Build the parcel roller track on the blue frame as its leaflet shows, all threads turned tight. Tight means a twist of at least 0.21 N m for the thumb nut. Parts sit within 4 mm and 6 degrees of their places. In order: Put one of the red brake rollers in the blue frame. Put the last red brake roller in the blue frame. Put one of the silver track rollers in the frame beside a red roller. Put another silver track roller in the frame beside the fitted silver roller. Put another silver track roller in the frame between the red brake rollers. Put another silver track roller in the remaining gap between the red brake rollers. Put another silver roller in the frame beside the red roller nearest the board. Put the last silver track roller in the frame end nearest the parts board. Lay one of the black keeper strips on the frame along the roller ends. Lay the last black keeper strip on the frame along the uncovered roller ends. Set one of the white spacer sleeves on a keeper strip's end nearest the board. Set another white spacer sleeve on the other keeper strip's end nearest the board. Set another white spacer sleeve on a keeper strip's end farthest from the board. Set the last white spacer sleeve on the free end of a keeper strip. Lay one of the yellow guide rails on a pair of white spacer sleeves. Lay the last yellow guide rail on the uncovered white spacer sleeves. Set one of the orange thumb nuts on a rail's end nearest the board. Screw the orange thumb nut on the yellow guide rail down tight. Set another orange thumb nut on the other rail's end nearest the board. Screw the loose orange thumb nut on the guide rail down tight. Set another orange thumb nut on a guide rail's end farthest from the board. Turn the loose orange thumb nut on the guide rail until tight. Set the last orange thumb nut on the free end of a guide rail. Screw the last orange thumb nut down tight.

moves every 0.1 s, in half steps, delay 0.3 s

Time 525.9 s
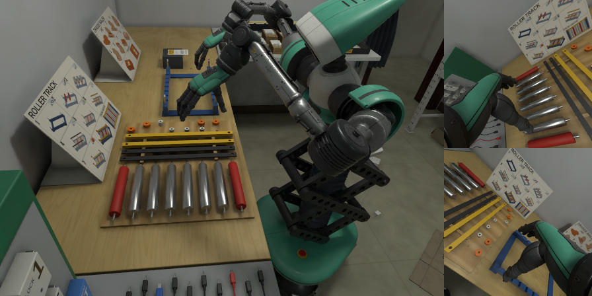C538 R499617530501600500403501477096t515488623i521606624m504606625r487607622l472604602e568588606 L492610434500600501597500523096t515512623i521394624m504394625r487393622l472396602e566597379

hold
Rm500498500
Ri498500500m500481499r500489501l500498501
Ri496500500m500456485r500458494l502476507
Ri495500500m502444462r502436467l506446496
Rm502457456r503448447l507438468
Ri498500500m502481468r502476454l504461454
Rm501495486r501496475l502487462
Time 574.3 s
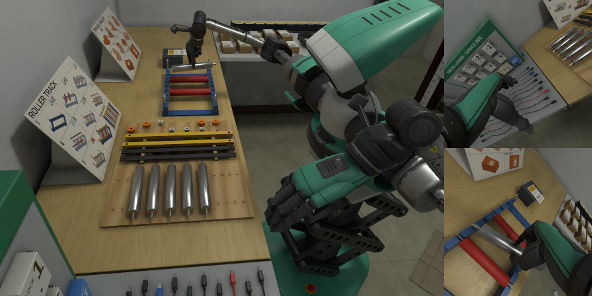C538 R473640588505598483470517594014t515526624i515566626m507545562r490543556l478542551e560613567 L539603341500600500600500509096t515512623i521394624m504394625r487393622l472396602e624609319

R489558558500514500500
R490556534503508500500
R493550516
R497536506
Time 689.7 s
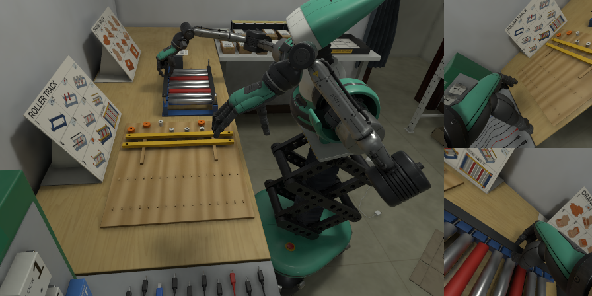C538 R443652583500600500401500490007t515532624i515562625m507545563r490542556l478542551e546620613 L516603403500600500600500493096t515512623i521394624m504394625r487393622l472396602e597608368

R500510500
R500518500
R500524500
R500530500
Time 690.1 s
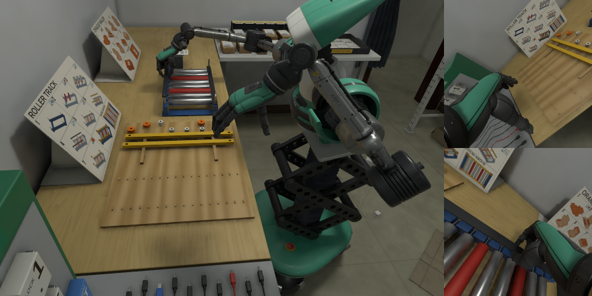C538 R443653583500600500401500490007t515532624i515562625m507545563r490542556l478542551e546620613 L516603403500600500600500493096t515512623i521394624m504394625r487393622l472396602e597608368

R503532500
R501528499
R500524500
R500514500
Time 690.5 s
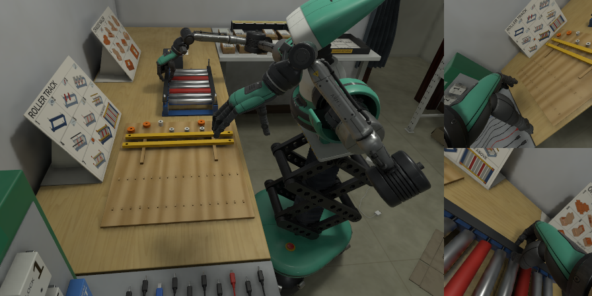C538 R443659583500600500401500490007t515532624i515562625m507545563r490542556l478542551e547622613 L516603403500600500600500493096t515512623i521394624m504394625r487393622l472396602e597608368

hold
hold
Rt500506498i501494498
Rt500499500i500499500
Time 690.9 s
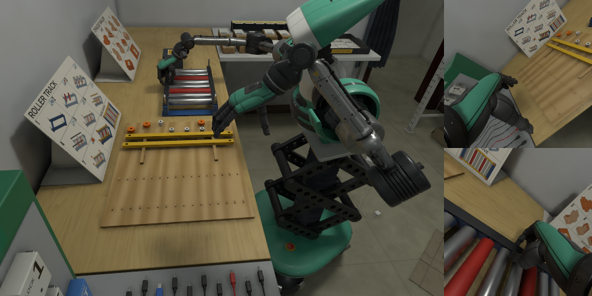C538 R443663583500600500401500490007t515532624i515562625m507545563r490542556l478542551e547623613 L516603403500600500600500493096t515512623i521394624m504394625r487393622l472396602e597608368

Ri500501500
Rt500498500i500502500
Rt500498500i500502500
Rt500498500i500502500
Rt500498500
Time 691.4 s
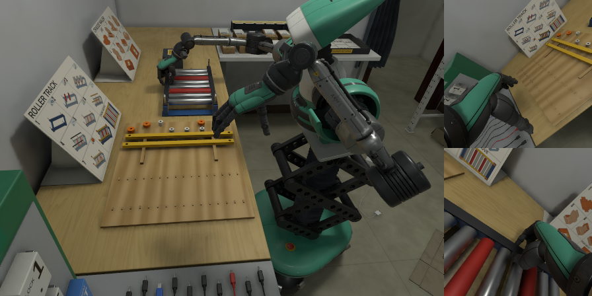C538 R443663583500600500401500490009t515531624i515563625m507545563r490542556l478542551e547623613 L516603403500600500600500493096t515512623i521394624m504394625r487393622l472396602e597608368

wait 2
Rm500499502r500499501l500499501
R500498500t501498500i500501500m500499505r500497503
R500494500i500502500m499500506r500499506l501498505
R500484500r500499505l501499504e501490501
R500472500m499501504
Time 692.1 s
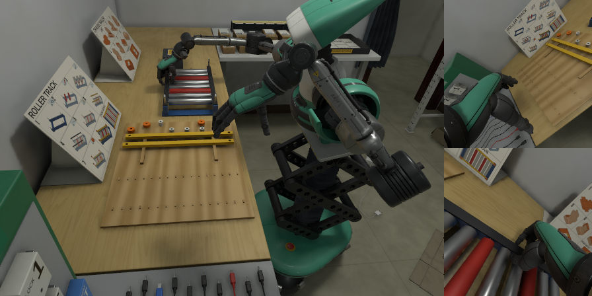C538 R443663583500600500401500490013t515528624i515566625m507545564r490542556l478541551e547623613 L516603403500600500600500493096t515512623i521394624m504394625r487393622l472396602e597608368

R500454500t500499500m500500502r500500502l501499503
R501440499m500500502r500500502
R501432487t500499501m500500502l500499503
R502432463500498500500r500500502l500500502
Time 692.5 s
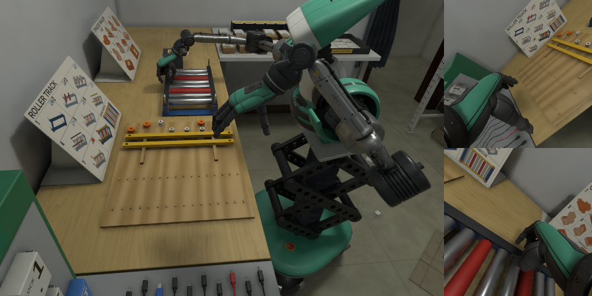C538 R443659583500600500401500490016t515526624i515568625m506545570r490540562l479540555e547621613 L516603403500600500600500493096t515512623i521394624m504394625r487393622l472396602e597608368

R501448435500496500500m500500502r500500502
R502474411500496500500r500500502
R504494399499494499500l500500501e470496477
R506500395499494499500m500499501
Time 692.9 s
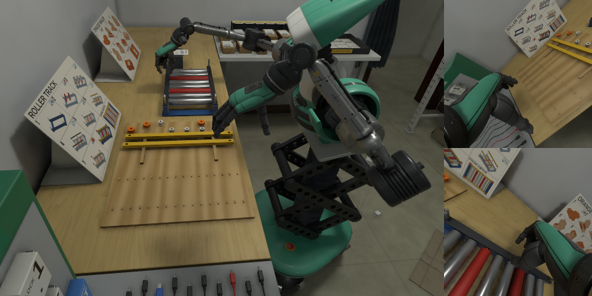C538 R443645578500600500401500489017t515525624i515568625m506545572r490540564l479539559e544619612 L516603403500600500600500493096t515512623i521394624m504394625r487393622l472396602e597608368

R506498395500494500500
R504498394500494500500m500499501
R504500394499494501500
R506502395499494501500m500500501
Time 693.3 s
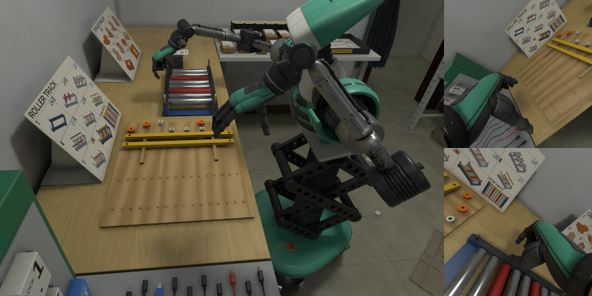C538 R444643556501600500401501485016t515525625i515568625m506544573r490540566l478539560e538618606 L516603403500600500600500493096t515512623i521394624m504394625r487393622l472396602e597608368

R506506398500494500500e462498453
R504514399500494500500e463498449
R504526408500494500500e469506451
R505540422e478514460
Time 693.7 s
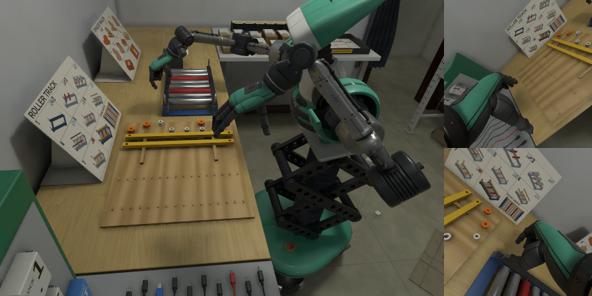C538 R445643533500600500402500481016t515525625i515568625m506543574r490540566l478539560e529619597 L516603403500600500600500493096t515512623i521394624m504394625r487393622l472396602e597608368

R503550445499498499500e485520472
R502552466e494518486
R502544483499498501500e500518494
R501532493
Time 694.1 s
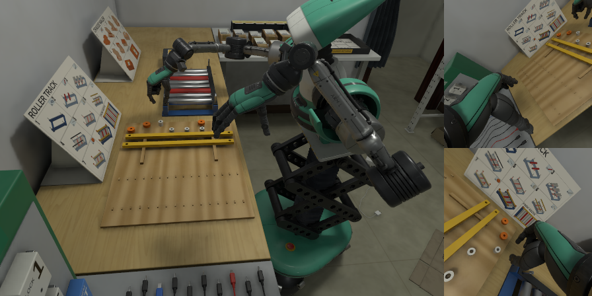C538 R446650515500600500403500477016t515525625i515568625m506544574r490540566l478539560e522620587 L516603403500600500600500493096t515512623i521394624m504394625r487393622l472396602e597608368

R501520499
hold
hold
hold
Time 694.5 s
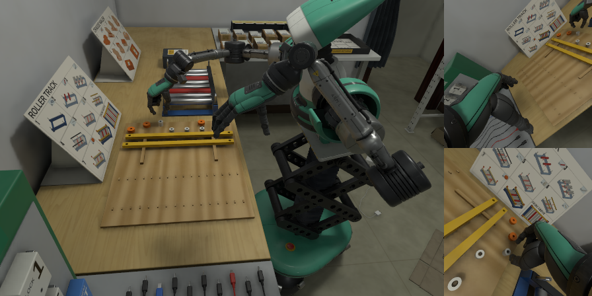C538 R446659511500600500403500476016t515525625i515568625m506544574r490540566l478539560e521624585 L516603403500600500600500493096t515512623i521394624m504394625r487393622l472396602e597608368

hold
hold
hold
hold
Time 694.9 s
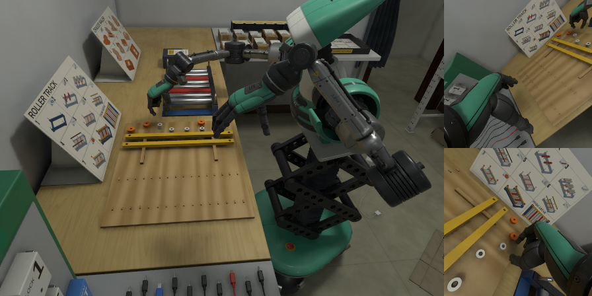C538 R446659511500600500403500476016t515525625i515568625m506544574r490540566l478539560e522624585 L516603403500600500600500493096t515512623i521394624m504394625r487393622l472396602e597608368

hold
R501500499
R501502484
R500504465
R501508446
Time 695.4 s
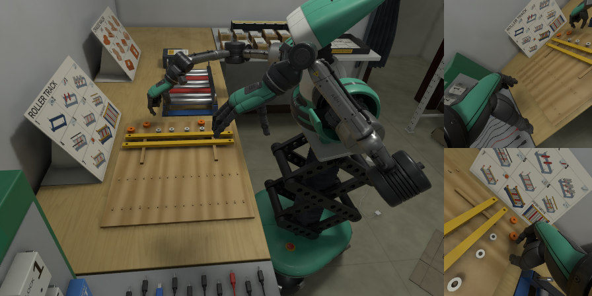C538 R446659511500600500403500476016t515525625i515568625m506544574r490540566l478539560e522624585 L516603403500600500600500493096t515512623i521394624m504394625r487393622l472396602e597608368

R503512439
R502528455
R501542476
R500542492
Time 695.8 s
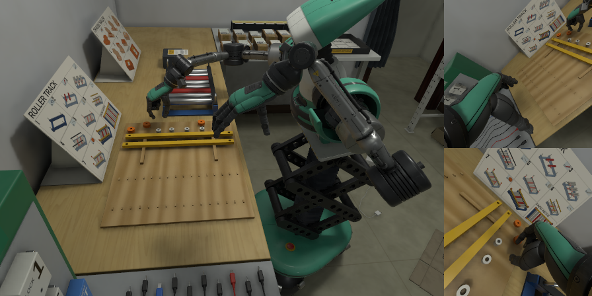C538 R446660504500600500403500476016t515525625i515568625m506544574r490540566l478539560e519625580 L516603403500600500600500493096t515512623i521394624m504394625r487393622l472396602e597608368

R503532497500500500500
hold
R500504500
hold
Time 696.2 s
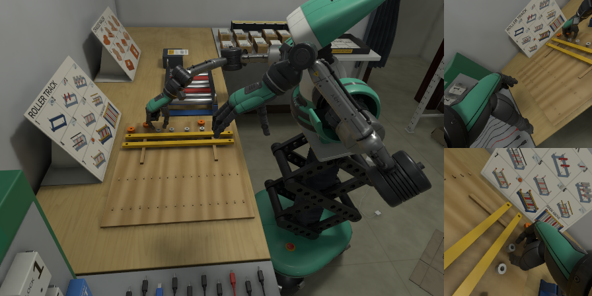C538 R446668498500600500403500476016t515525625i515568625m506544574r490540566l478539560e518628575 L516603403500600500600500493096t515512623i521394624m504394625r487393622l472396602e597608368

hold
Rt500504500i500499501
Rt500506500i500496501
Ri500496500
Rt499505500i500493500
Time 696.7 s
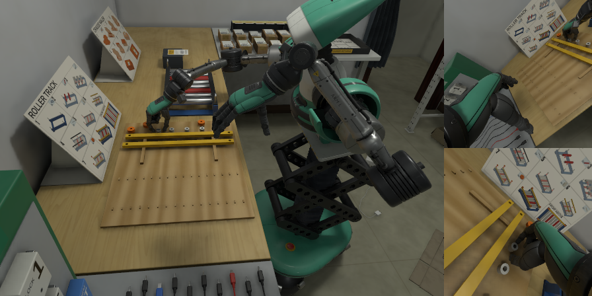C538 R446670498500600500403500476016t515525625i515568625m506544574r490540566l478539560e518629575 L516603403500600500600500493096t515512623i521394624m504394625r487393622l472396602e597608368

Rt499505500i500493500
Rt499505500i500494500
Rt500505500i501493500
Rt500505500i501493500
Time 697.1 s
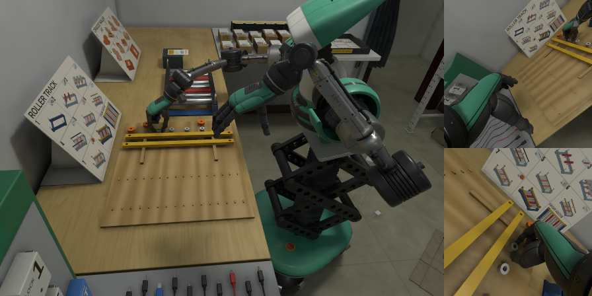C538 R446670498500600500403500476008t515531625i515564626m506544574r490540566l478539560e518629575 L516603403500600500600500493096t515512623i521394624m504394625r487393622l472396602e597608368

Rt500505500i501493500
Rt500506500i501494499
Rt501503499i501495498
Rt501507497i501491497m500500498r500500499l501501499
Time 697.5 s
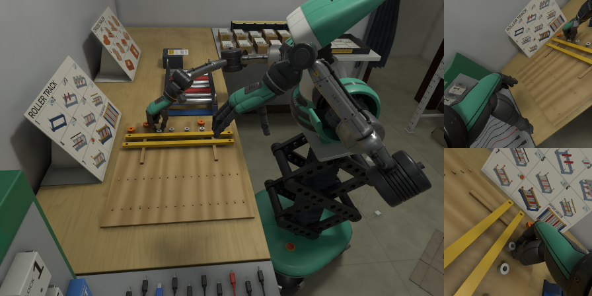C538 R446670498500600500403500476000t515537625i516556626m506544574r490540566l478539560e518629575 L516603403500600500600500493096t515512623i521394624m504394625r487393622l472396602e597608368

Rt501511496i502487496m500500497r500500497l501500497
Rt501512496i502487496m500500497l501500497
R501496501m500500497r500500497l501500497
R500482500t501509498i501494498m500500497r500500497l501500497e496486502
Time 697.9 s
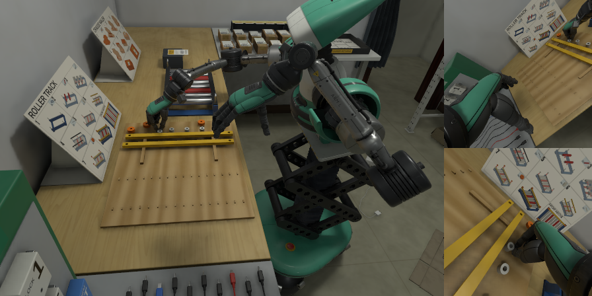C538 R446670498500600500403500476000t515540625i517551625m506544574r490540566l479539560e518629575 L516603403500600500600500493096t515512623i521394624m504394625r487393622l472396602e597608368

R500464500t502513496i502489496m500500497
R500448500m500500497r500500497l500500498
R501434501t501507498i501494498m500500497r500501497l500500498
R500420508t500502499i500499500r500501499l500501499
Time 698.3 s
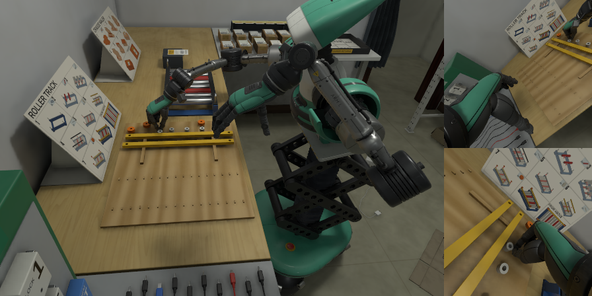C538 R446669498500600500403500476000t514540625i517550625m506544570r490540562l479539556e518628575 L516603403500600500600500493096t515512623i521394624m504394625r487393622l472396602e597608368

R501412520m500500501r500501501l500501501
R501418545m500500504r500500503l500500503e508462527
R503432569t501504498i501498499r500500503l500500503
R504454589t501505498i501497499m500500502
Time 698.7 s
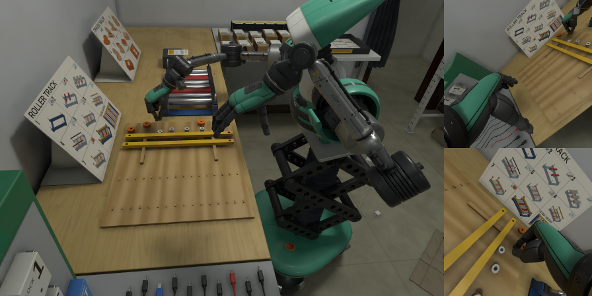C538 R446655499500600500403500476000t514540625i517550625m506544566r490540559l479539553e517623575 L516603403500600500600500493096t515512623i521394624m504394625r487393622l472396602e597608368

R506478596
R504492592t501504499i500501500
R504500583m500500501r500500501
R503504569l500500501
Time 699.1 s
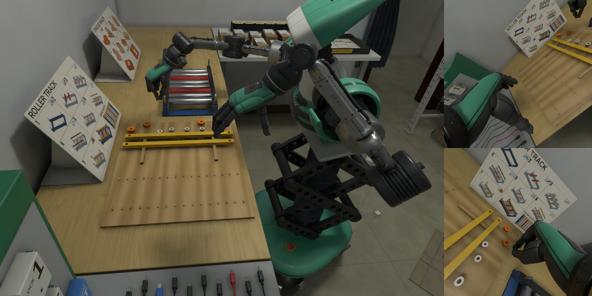C538 R447641512500600500403500477000t514539624i518550625m506544570r490540562l479540556e520617584 L516603403500600500600500493096t515512623i521394624m504394625r487393622l472396602e597608368

R502506557t500503499m500500502
R501508540r500500501e521498525
R502510524
R503506511
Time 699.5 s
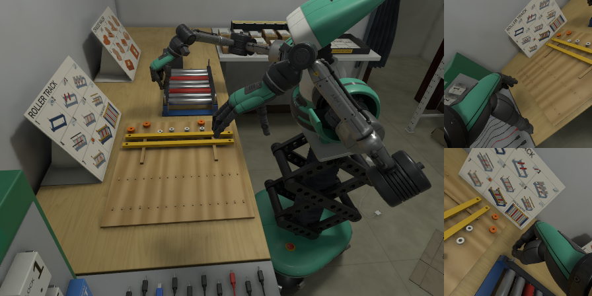C538 R448640530500600500403500476000t515539625i518550625m506544571r490541563l479540557e527618595 L516603403500600500600500493096t515512623i521394624m504394625r487393622l472396602e597608368

Ri500501500
hold
hold
hold
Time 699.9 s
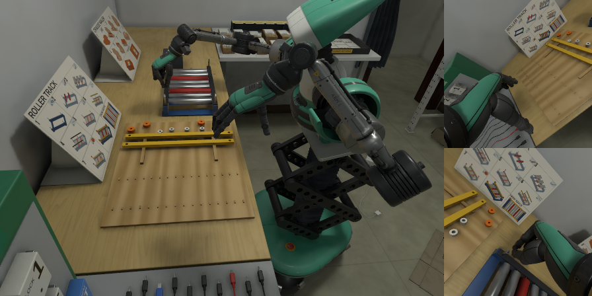C538 R448642536500600500403500476000t514538625i518549625m506544572r490541564l478540558e531618599 L516603403500600500600500493096t515512623i521394624m504394625r487393622l472396602e597608368

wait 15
Ri500502500
hold
hold
hold
hold
hold
hold
hold
hold
hold
Rt500503498
hold
Rm500500499
Rt501505499i501500500r500500499l501500499
R500500486500502500500t500501499i500504500l501500500
R499500469500506500500t500493500i499514502m500500501r500500501l500500501
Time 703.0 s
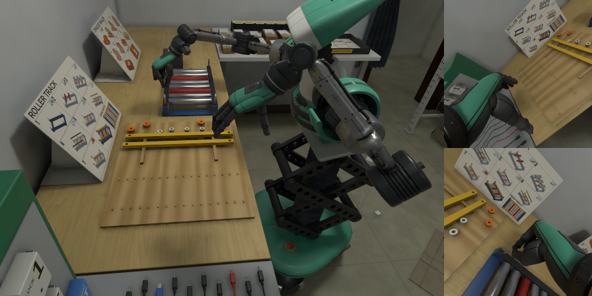C538 R448642536500600500403500476000t514538624i518549625m506544572r490541564l478540558e531618599 L516603403500600500600500493096t515512623i521394624m504394625r487393622l472396602e597608368

R500500450500510500500t500485500i498524502m500500503r500500502
R501502435500512500500i497523501l500500502
R499502419500514500500i498514499r500500502
R500504407500516500500i499503498e460492435
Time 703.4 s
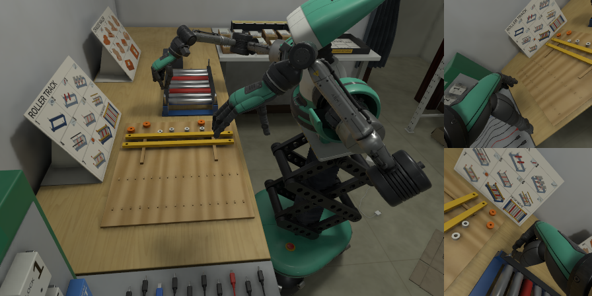C538 R448642532500600500402500479000t514535624i518554626m506544572r490540564l479540558e529619597 L516603403500600500600500493096t515512623i521394624m504394625r487393622l472396602e597608368

R501512400500516500500t501500500l500499501e460492426
R501520400500518500500i499498499
R500534412500516500500
R501546429500512500500
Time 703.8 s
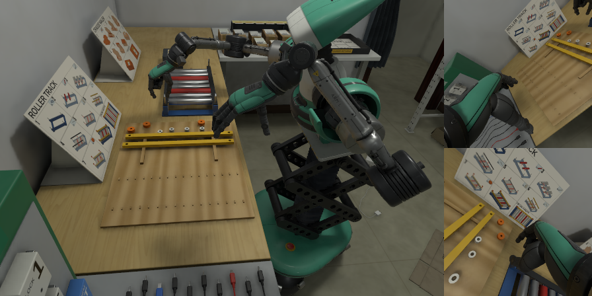C538 R448643514500600500400500490019t514523624i516571626m506544574r490540566l479540559e521618586 L516603403500600500600500493096t515512623i521394624m504394625r487393622l472396602e597608368

R503554453500508500500t500501500
R502552472
R501542487500502500500
R501530496
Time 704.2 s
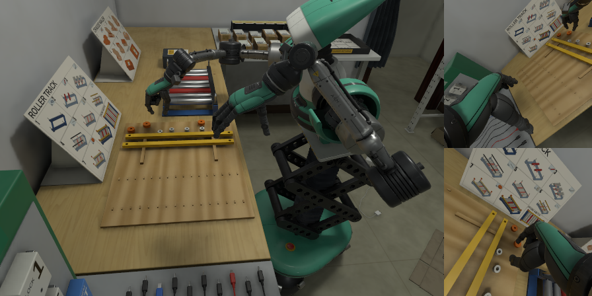C538 R448651496501600500400501501018t515524624i515570625m506544574r490540566l478539560e515619570 L516603403500600500600500493096t515512623i521394624m504394625r487393622l472396602e597608368

R500516500
hold
hold
hold
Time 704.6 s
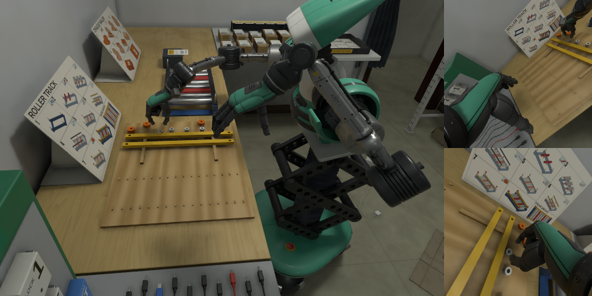C538 R448659493501600500400501502018t515525624i515570625m506544574r490540566l478539560e515624567 L516603403500600500600500493096t515512623i521394624m504394625r487393622l472396602e597608368

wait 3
R501512501e502500504
R501526501e503506506
R501536501e503512506
R501538501
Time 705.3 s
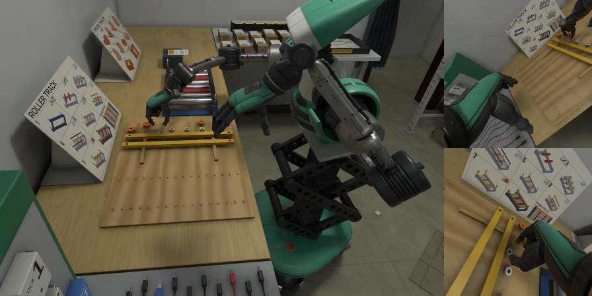C538 R448660493500600500400500502018t515525624i515570625m506544574r490540566l478539560e515624567 L516603403500600500600500493096t515512623i521394624m504394625r487393622l472396602e597608368

R501532501
R501522501
R500512500
hold
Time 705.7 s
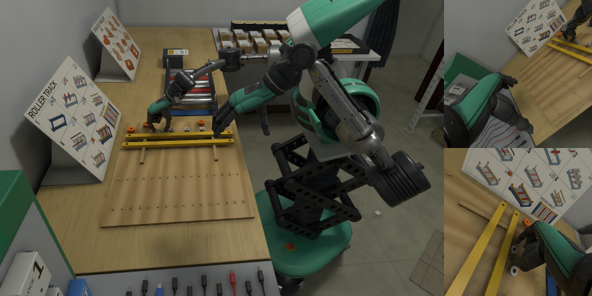C538 R448668494501600500400501502018t515525624i515570625m506544574r490540566l478539560e515626568 L516603403500600500600500493096t515512623i521394624m504394625r487393622l472396602e597608368

hold
hold
Rt500503500i500496500
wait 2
Rt500503500i500496500
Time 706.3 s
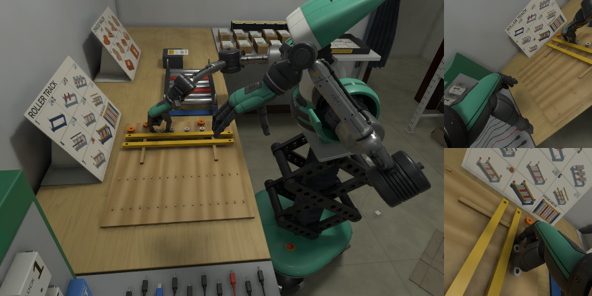C538 R448670494501600500400501502018t515525624i515570625m506544574r490540566l478539560e516628568 L516603403500600500600500493096t515512623i521394624m504394625r487393622l472396602e597608368

hold
Ri501496500
Rt500503500i501496500
Ri501496500
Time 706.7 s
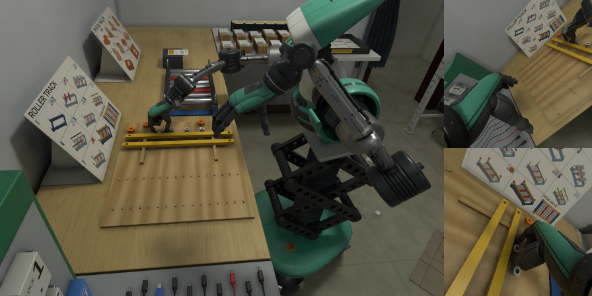C538 R448670494501600500400501502012t515528624i515566626m506544574r490540566l478539560e516628568 L516603403500600500600500493096t515512623i521394624m504394625r487393622l472396602e597608368

Rt500503500i500496500
Rt499500500i500499499
Rt500504499i500494498m500500499r500500498l501501498
Rt500509497i501491496m500500497r500500497l501500497
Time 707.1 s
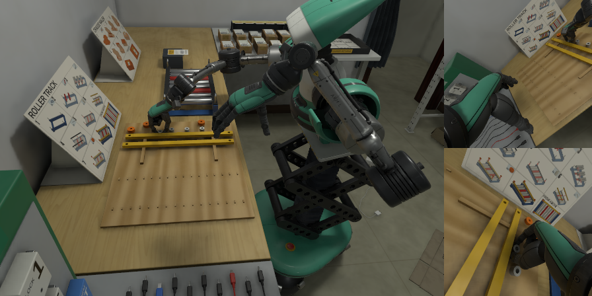C538 R448670494501600500400501502008t515530624i516562626m506544574r490540566l478539560e516628568 L516603403500600500600500493096t515512623i521394624m504394625r487393622l472396602e597608368

R501490501t501511497i501490497
R501472501i502490497m500500497r500500497l501500497
R500450500m500500497r500500497
R500436500m500500497l501500497
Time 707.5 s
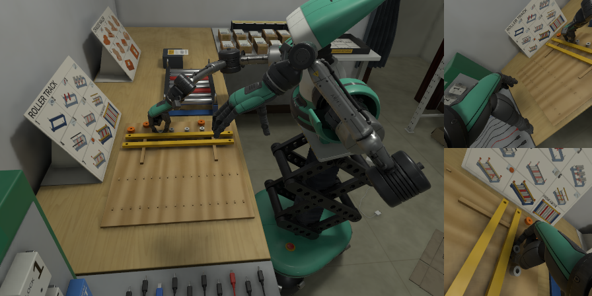C538 R448670494501600500400501502006t515531624i516560625m506544573r490540565l479539558e516628568 L516603403500600500600500493096t515512623i521394624m504394625r487393622l472396602e597608368

R500422506500498500500m500500497r500500497l500500498
R501408520499494501500e500458517
R500412544500486500500m500500497r500500497l500500498
R501426569500476500500
